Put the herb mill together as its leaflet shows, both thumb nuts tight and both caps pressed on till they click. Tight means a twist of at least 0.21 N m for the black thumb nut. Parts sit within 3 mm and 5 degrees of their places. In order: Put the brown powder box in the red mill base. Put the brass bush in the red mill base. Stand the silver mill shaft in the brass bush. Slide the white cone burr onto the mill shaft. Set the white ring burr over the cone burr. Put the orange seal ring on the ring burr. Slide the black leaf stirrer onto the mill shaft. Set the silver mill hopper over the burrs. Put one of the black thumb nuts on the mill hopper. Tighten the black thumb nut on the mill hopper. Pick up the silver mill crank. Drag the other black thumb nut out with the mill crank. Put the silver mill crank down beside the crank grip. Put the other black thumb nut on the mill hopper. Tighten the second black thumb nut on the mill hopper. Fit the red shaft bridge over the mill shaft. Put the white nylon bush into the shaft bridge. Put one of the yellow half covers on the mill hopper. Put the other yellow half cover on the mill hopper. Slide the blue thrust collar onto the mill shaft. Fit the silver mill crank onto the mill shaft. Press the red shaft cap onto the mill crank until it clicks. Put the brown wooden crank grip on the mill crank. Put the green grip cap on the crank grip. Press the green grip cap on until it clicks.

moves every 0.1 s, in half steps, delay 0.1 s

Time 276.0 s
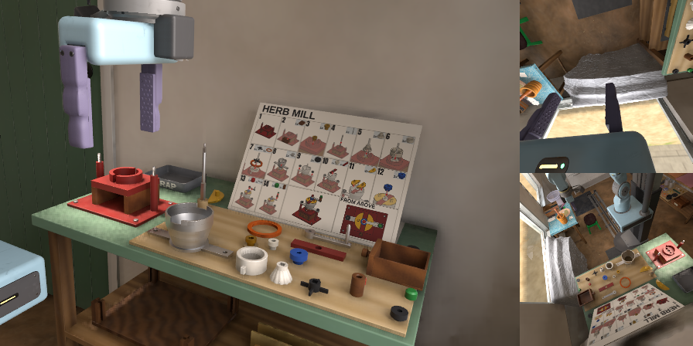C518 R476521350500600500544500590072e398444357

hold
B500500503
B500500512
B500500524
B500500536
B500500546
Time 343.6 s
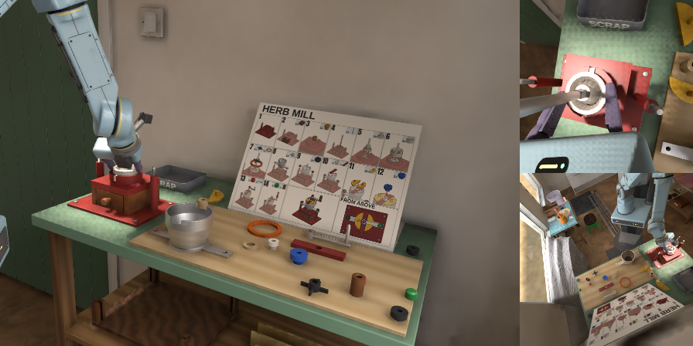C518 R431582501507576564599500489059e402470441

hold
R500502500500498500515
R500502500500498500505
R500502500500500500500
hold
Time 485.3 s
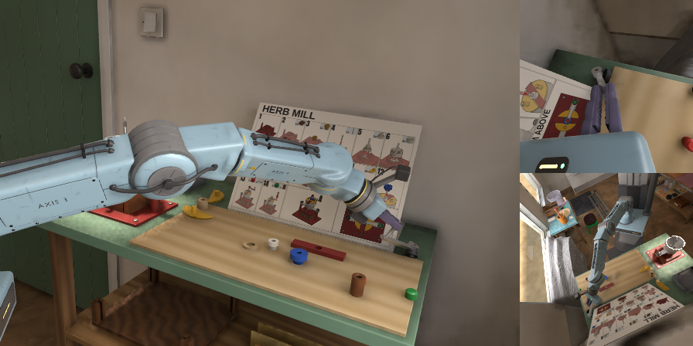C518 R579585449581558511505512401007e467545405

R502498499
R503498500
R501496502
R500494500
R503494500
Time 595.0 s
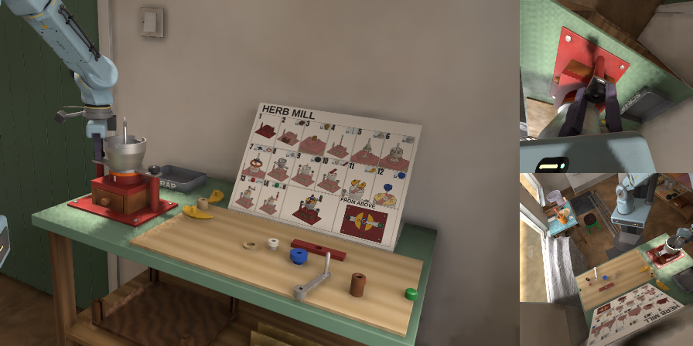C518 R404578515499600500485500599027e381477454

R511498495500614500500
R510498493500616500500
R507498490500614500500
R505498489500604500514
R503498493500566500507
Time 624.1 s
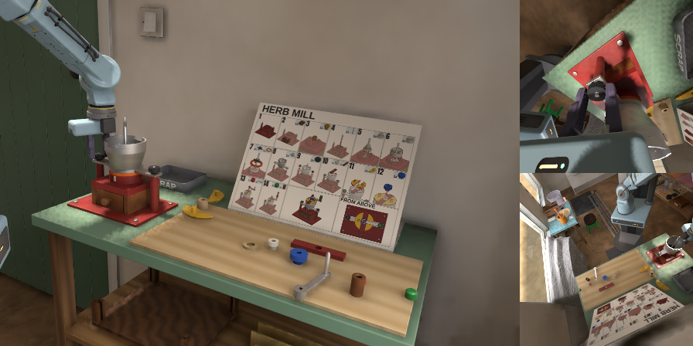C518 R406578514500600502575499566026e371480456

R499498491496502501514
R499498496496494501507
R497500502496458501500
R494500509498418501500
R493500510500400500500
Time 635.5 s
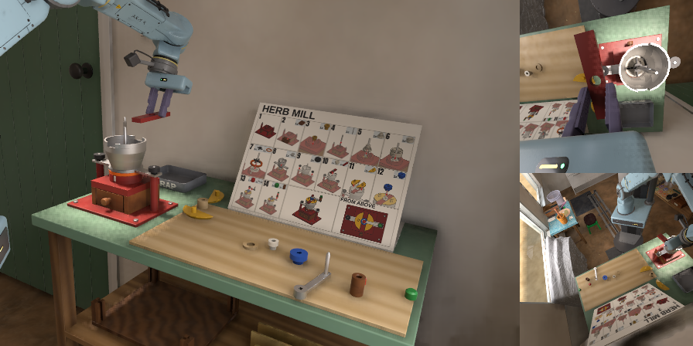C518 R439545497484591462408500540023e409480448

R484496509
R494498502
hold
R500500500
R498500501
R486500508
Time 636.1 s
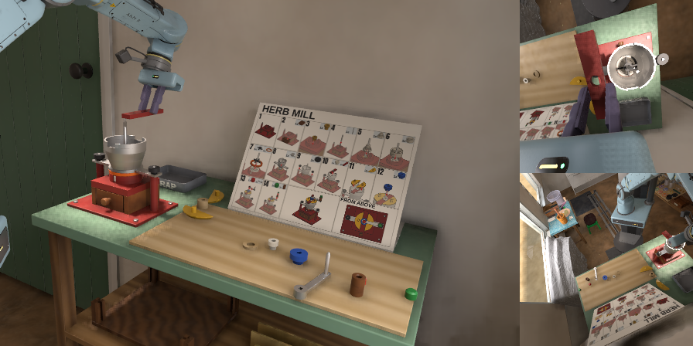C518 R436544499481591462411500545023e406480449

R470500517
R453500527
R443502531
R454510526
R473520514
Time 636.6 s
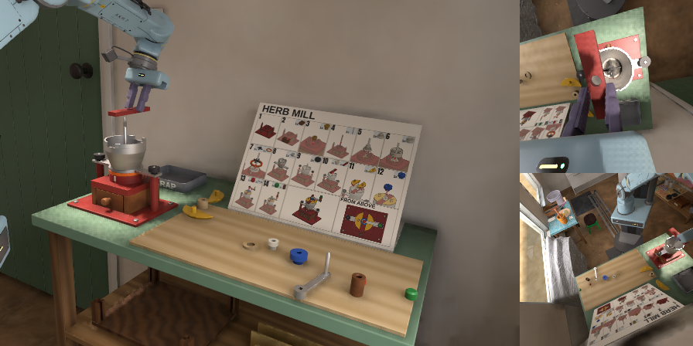C518 R425545505481591462411500545023e402480451

R491528504
R497530502
R501542502
R500554500
R500548500
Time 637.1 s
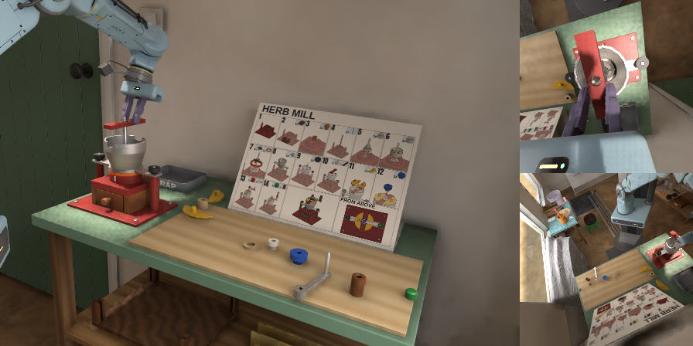C518 R423554506481591462411500545023e401483454

R500532500
R502514499
R500504500
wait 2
R500504500
R500506500
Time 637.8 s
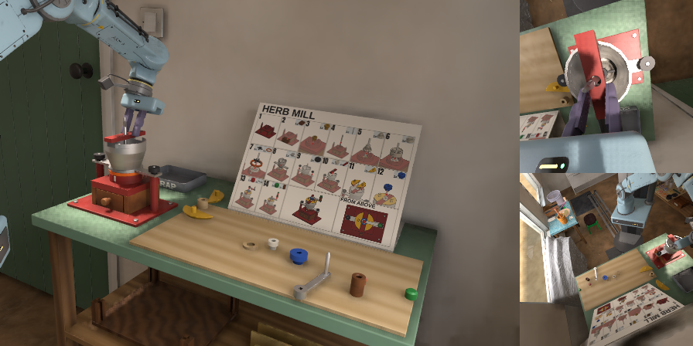C518 R423561506481591463411500545023e401485456

R500508500500500503500
R499508498
R500504500500500500500
R500500500
hold
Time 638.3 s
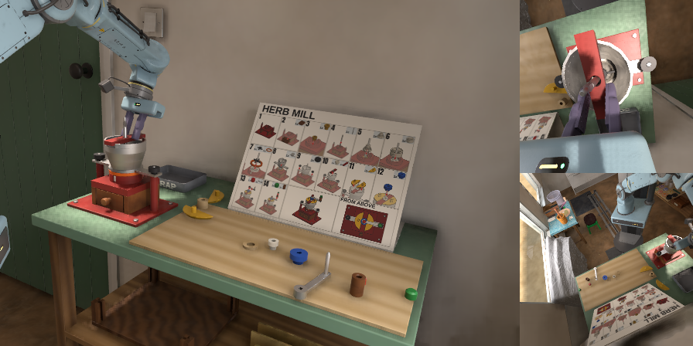C518 R423562506480591462411499545023e402486456

hold
R499508498
R499514498
R500510500
hold
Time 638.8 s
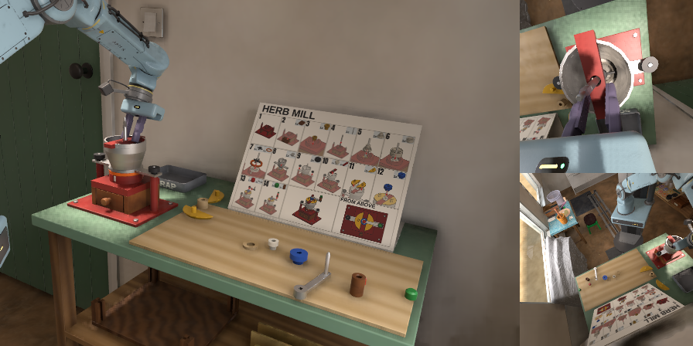C518 R423564506481591462411500545023e402487456

R500502500
hold
R500502500500500500514
R500502500500500500507
hold
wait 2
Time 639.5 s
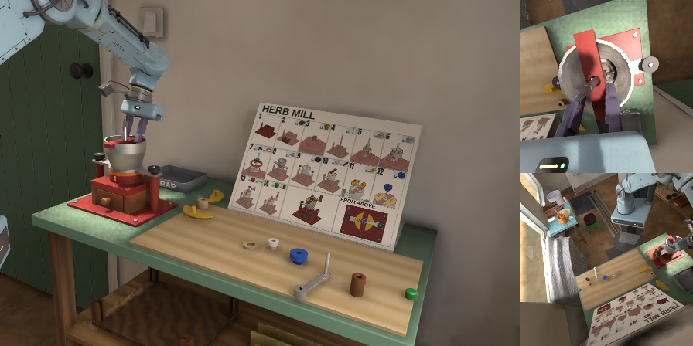C518 R423564506481591462411500545030e402487456

hold
R497498502
R496494505
R500480510
R511468512500502500500
R533466501502512499500
R554476483502524499500
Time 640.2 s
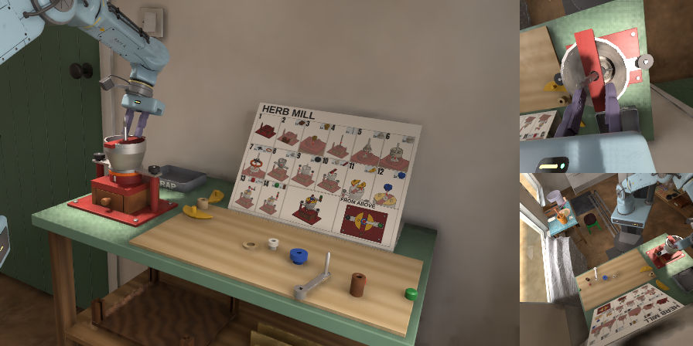C518 R423560508480591463411500545030e402487456

R569490465503532498500
R574504459503536498500
R576512455503538498500
R578516454503538498500
R575518453503536498500e535498480
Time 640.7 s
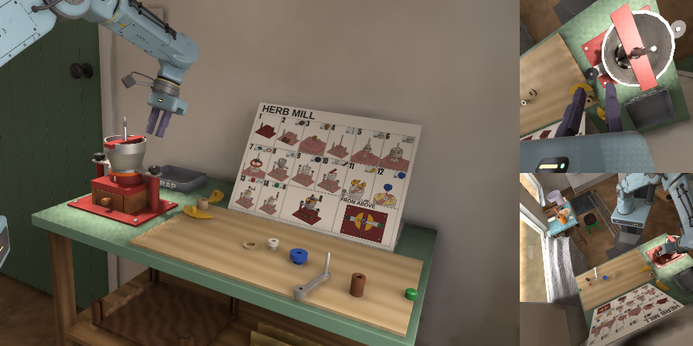C518 R442558499473592472428500570030e412484450

R574520456502536496500
R576522455502536496500
R578524454502536496500
R578528454502538496500
R574530456502538496500
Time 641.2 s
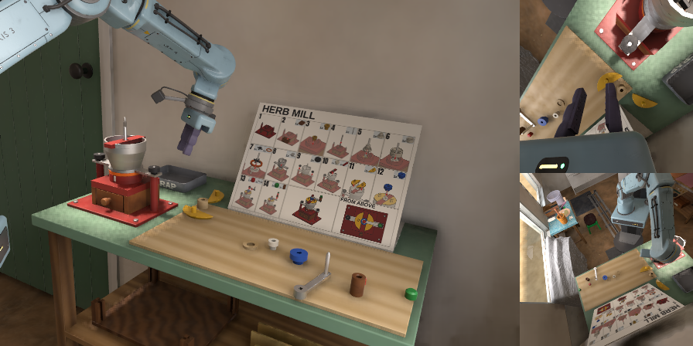C518 R463564487468593485457500590030e423485444

R576532455499536496500
R579532455499536496500
R577536457502536496500
R578538454501538494500
R576540455499538496500
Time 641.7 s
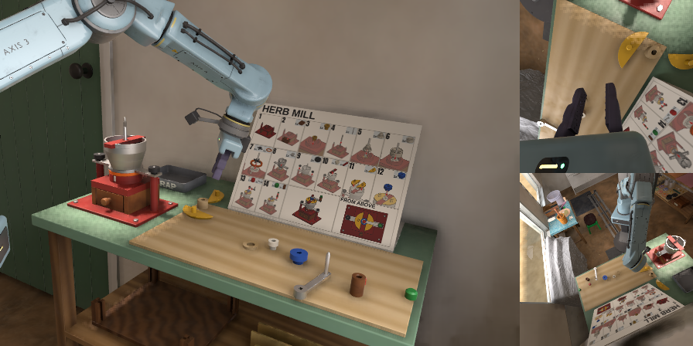C518 R482572476468595496487500599030e435492439

R576542455499536496500
R578546454499536496500
R578546454499536496500
R574546456499534496500
R566544462499532496500
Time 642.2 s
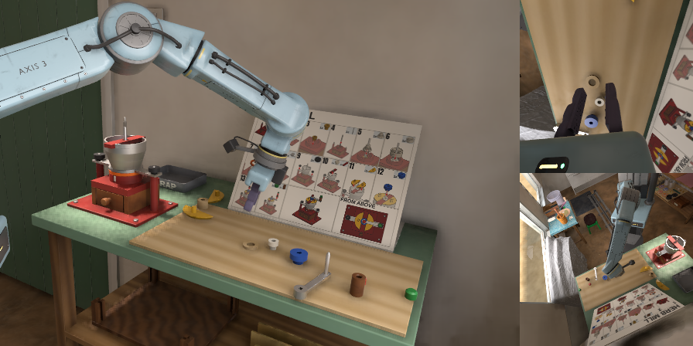C518 R505585462472596507526501597030e449504432

R551534471499524496500
R533522481500516497500
R516510491
hold
hold
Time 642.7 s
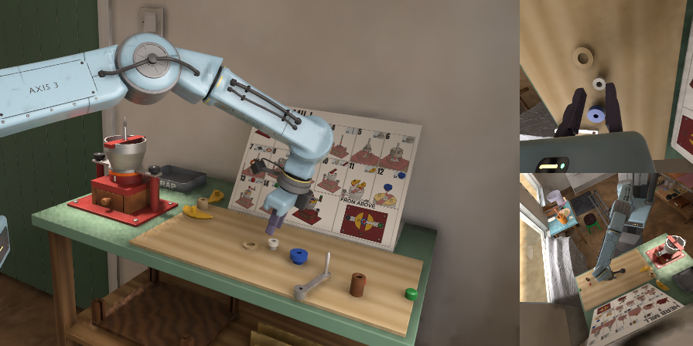C518 R517593455476597512544500590030e456514427

hold
hold
R500512500
R500524500
R500530500
R499528498
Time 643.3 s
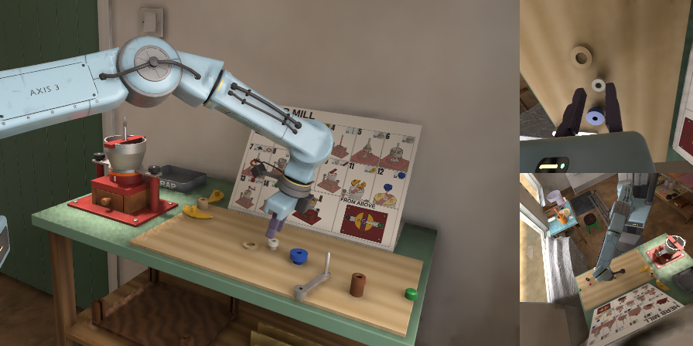C518 R517596455476597512544500590030e457515428

R499520496
R499514496
hold
hold
hold
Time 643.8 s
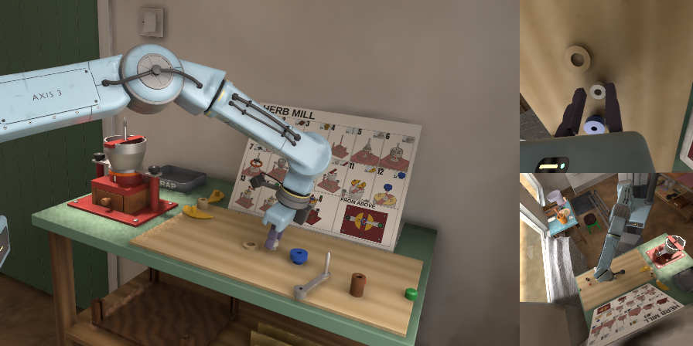C518 R517601454477597512544500590030e457518428

R500500500500500500470
hold
hold
hold
hold
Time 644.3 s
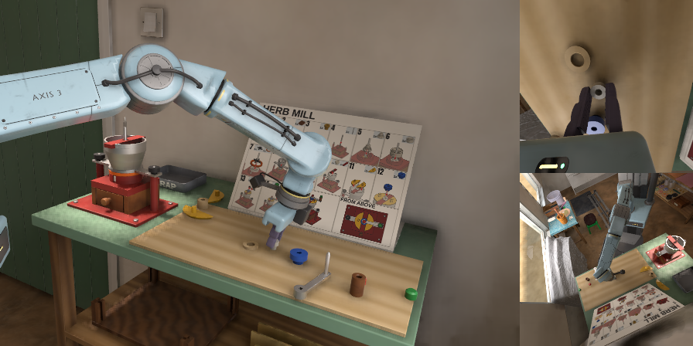C518 R517601454477597512544500590021e457518428

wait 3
R498480501
R492460503
R473442514500496500500e470450517
R453436524500492500500
R435434537500490500500
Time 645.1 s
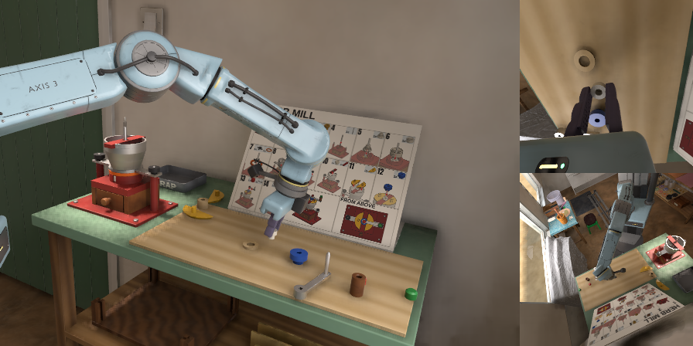C518 R514593455476597512543500590021e454511429

R427436538498488501500
R422440542498488501500
R420440543500488500500
R420444543500486500500
R418446544498486501500
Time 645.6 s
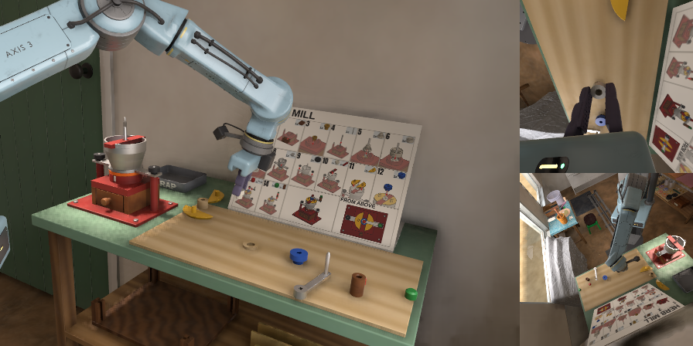C518 R497577465476597509534500594021e438491435

R417448545498486501500
R417448545500486500500
R417450545501486502500
R415454547501486502500
R415456547498486501500
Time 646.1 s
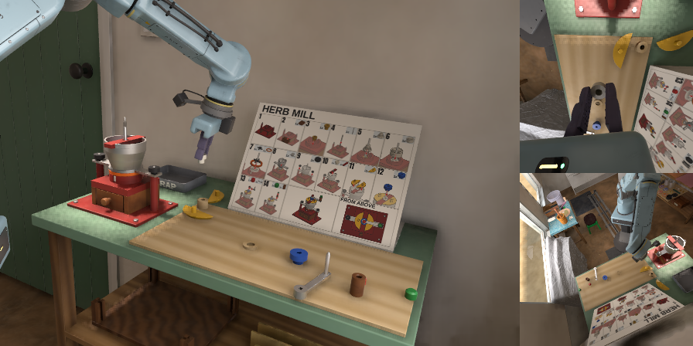C518 R472561478475597506520500598021e421477438

R414456548500486500500
R412460546500486500500e441474508
R412464546500486500500e443480509
R412466549500486500500
R412468549501486502500
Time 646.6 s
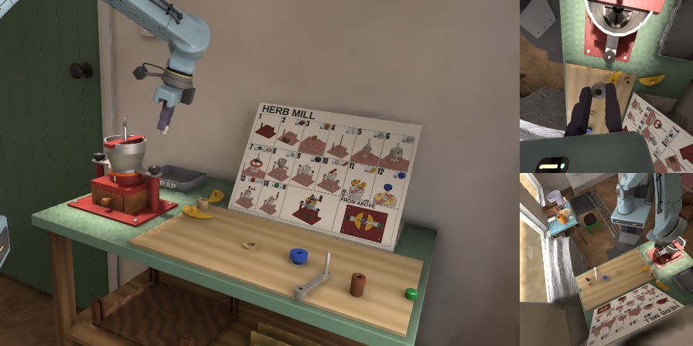C518 R448550491474597502507500600021e405469440

R414472548500486500500
R420478543498488501500
R437482533500490500500
R461490521501492502500
R481496511
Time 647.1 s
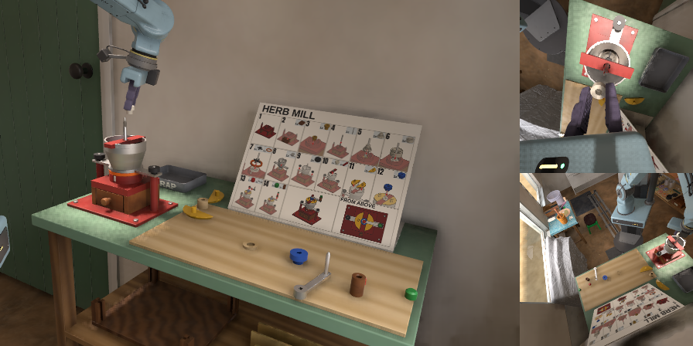C518 R426543503474597499495500600021e394467441

hold
hold
hold
R501510502
R501522502
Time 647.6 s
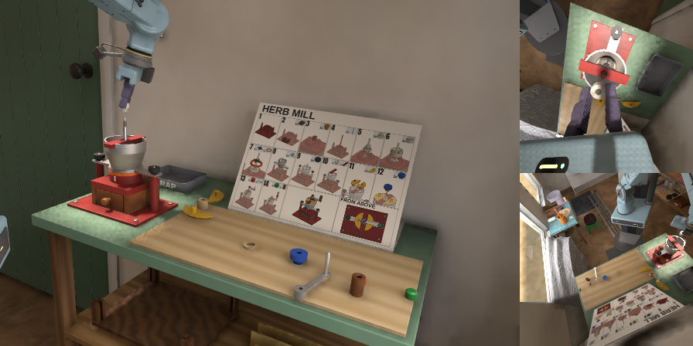C518 R424543504473596499493500600021e393467441

R501528502
R500530500
R500544500
R500556500
R502548499
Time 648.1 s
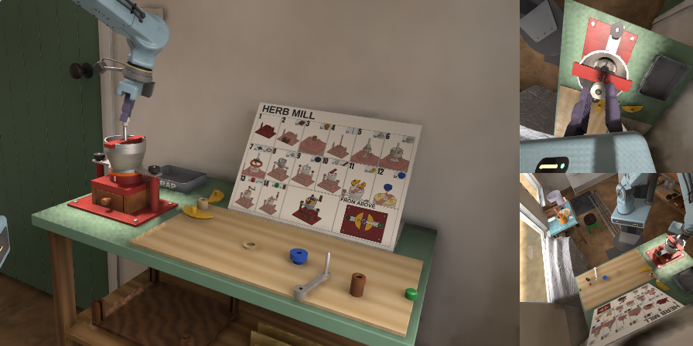C518 R424552505473596499493500600021e394470444

R500532497
R500516500
hold
R500500500
hold
hold
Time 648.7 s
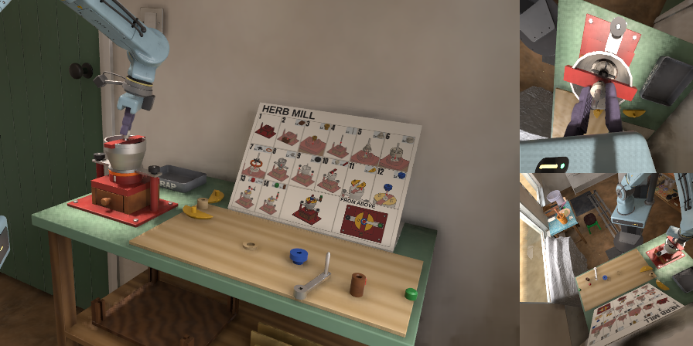C518 R424559505473596499493500600021e394472446

R500504500
R500510500
R500518500
R500518500
R500512500
hold
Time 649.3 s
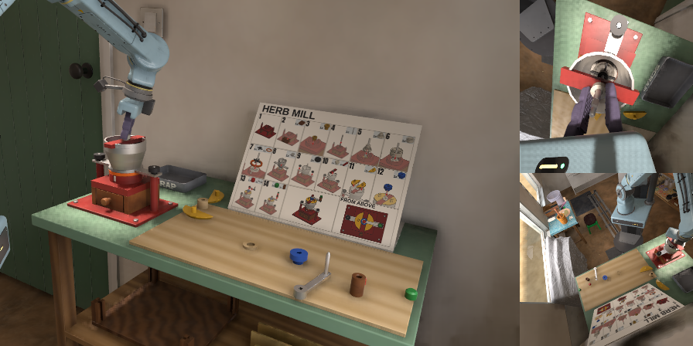C518 R424562505473596499494500600021e395473447

hold
R500502500500500500514
R500502500500500500507
hold
hold
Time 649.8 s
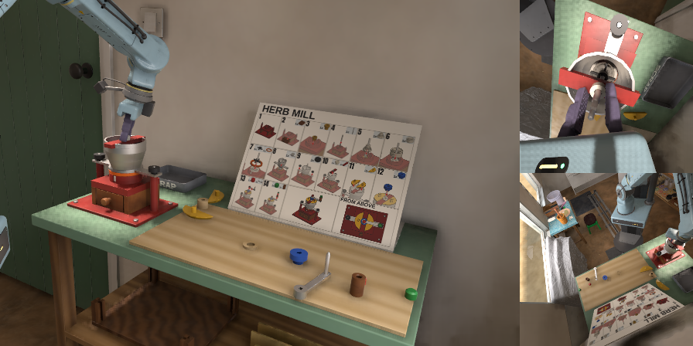C518 R424562504473596499494500600028e395473447

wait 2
R500500503
R500496507
R504484505
R510472500500502500500
R531472492500508500500
R552484487500516500500
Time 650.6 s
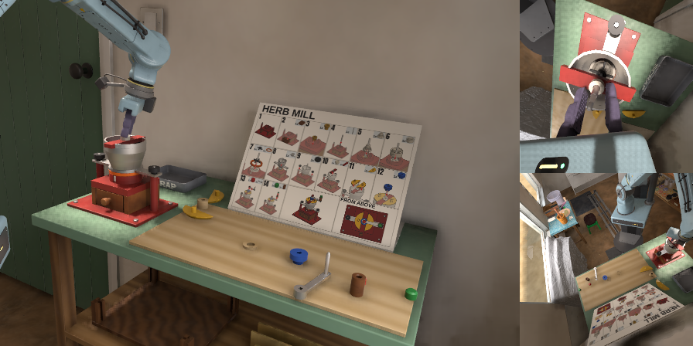C518 R425559505473596499494500600028e395473447

R570510477500526500500e527510500
R578534471500532500500
R579548470500534500500
R579552470500534500500
R577554469500532500500
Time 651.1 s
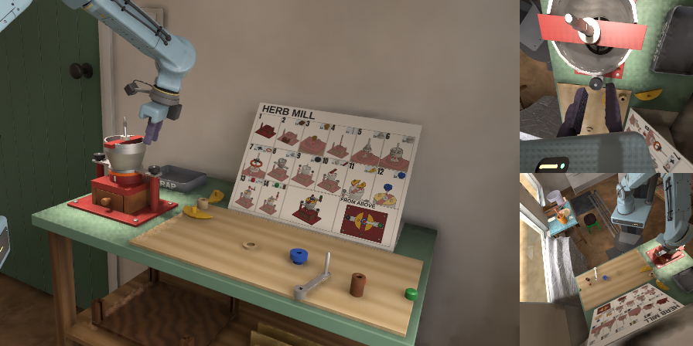C518 R443563499474596505519500598028e404476447

R578556471499532498492
R575558470499530498500
R572562473502530499500
R566560475502528499500
R556552479500522500500
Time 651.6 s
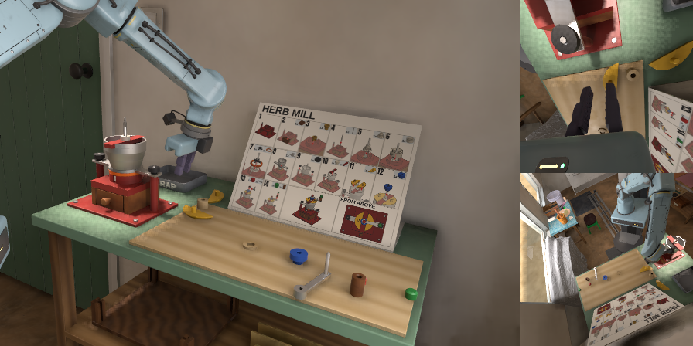C518 R464579491477596512547500588020e417486448

R543538484500516500500
R529526489499512498500
R511512495
R502504499
hold
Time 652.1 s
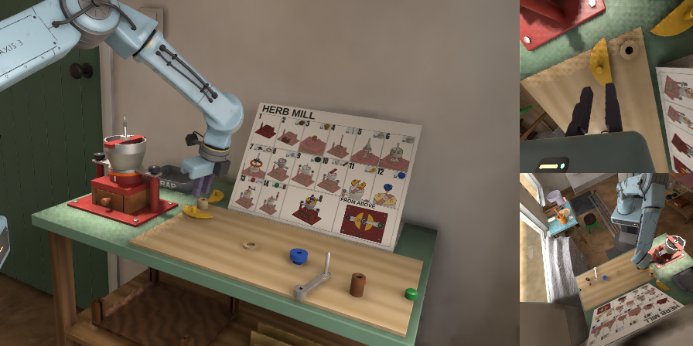C518 R474589487479597515559500581020e424493449

R500500500
R498502501
R492516506
R483532510
R481544511
R483546510
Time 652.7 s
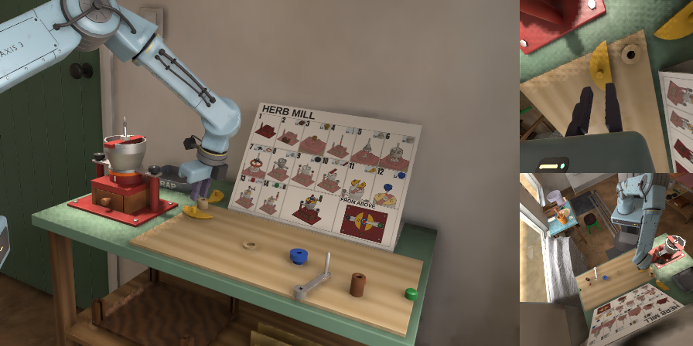C518 R473591488479597515559500581020e424495450

R489536505e498520514
R494522499e499512508
R498510497e500504503
Re500502500
hold
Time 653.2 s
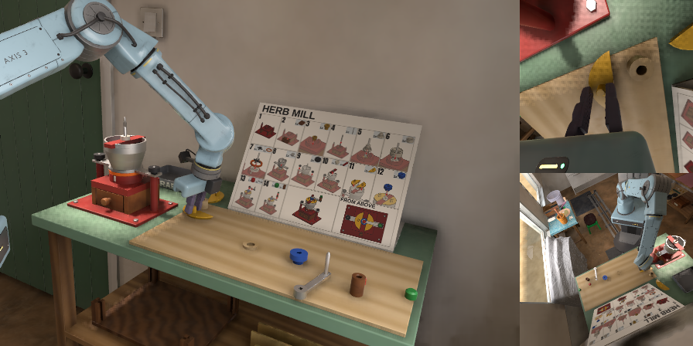C518 R470600489479597515559500581020e424499453

R500500500500500500480
hold
hold
hold
hold
